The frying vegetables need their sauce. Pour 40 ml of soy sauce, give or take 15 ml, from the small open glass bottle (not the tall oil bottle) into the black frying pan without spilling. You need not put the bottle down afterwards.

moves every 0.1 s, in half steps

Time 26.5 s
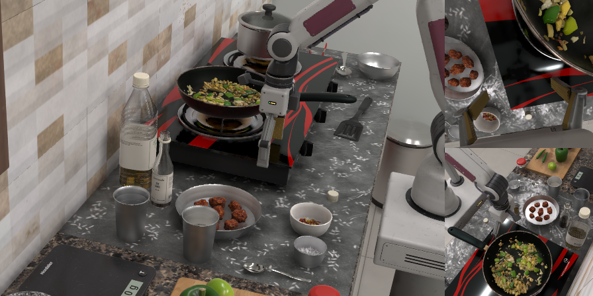C529 R542715639501600500528500596144

hold
R500498500500500503500
R498492499499502507500
R495484496498502514500
R491472492496504523476
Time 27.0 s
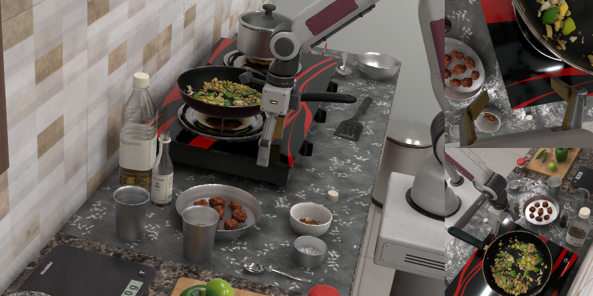C529 R542714638498600499528501596144

R485464487497506531500
R481456479495506540465
R475452471497504544500
R470452464497504547465
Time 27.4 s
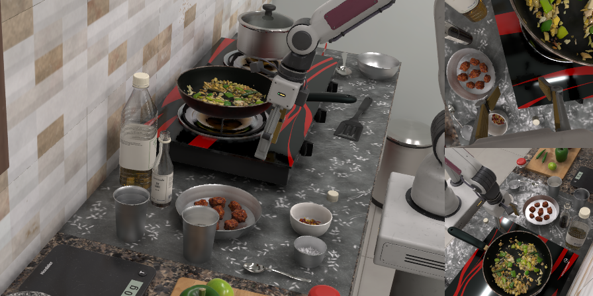C529 R539708636479598498530509595097

R464454456499502548500
R457458448497500550500
R449462439500498550500
R441468430500498550500
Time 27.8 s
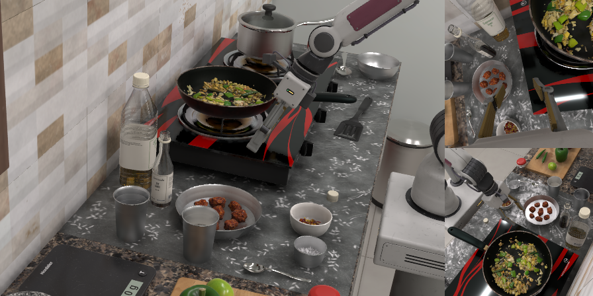C529 R533701628454589497527517595072

R443478431502498544500
R448488438503498537500
R454496449505498528500
R459498452505498522500
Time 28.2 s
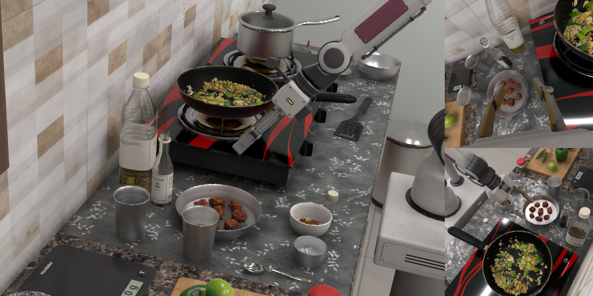C529 R524699618436577498522520595072

R459498452506500521500
R445508444511502525500
R428522434518504531500
R418536436525508532500
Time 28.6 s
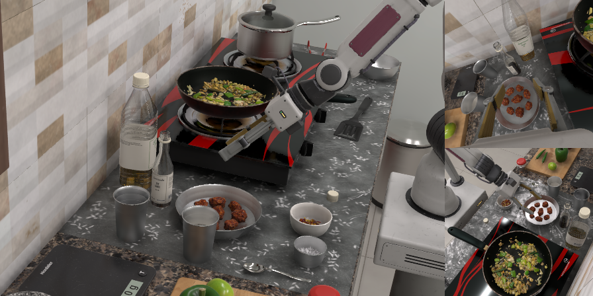C529 R516700610427568503520518596072

R417544446530510530500
R430546465531512526500
R445542482527514520500
R463534495521512515500
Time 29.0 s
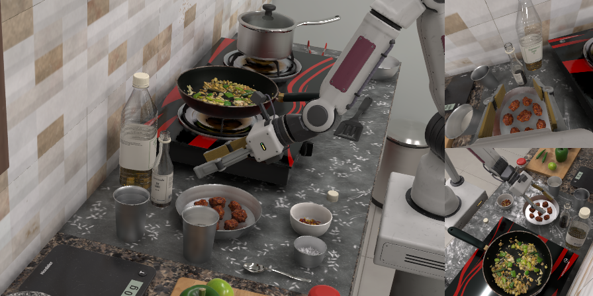C529 R504707604418555517524506597072

R476524501515508510500
R486514501510504506500
hold
hold
